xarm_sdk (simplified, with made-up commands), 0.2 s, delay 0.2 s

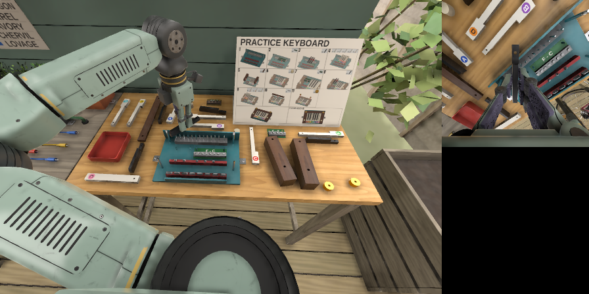R 636 139 105, 0 1 -100, -69 -72 -1, 12. Base. Camera 232 3 496, 62 2 -78, 4 -100 0
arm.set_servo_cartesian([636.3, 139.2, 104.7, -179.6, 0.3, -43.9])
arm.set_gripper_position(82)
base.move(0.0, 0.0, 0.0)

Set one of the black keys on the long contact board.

arm.set_servo_cartesian([593.7, 98.3, 96.9, -179.7, 0.2, -6.1])
arm.set_gripper_position(2)
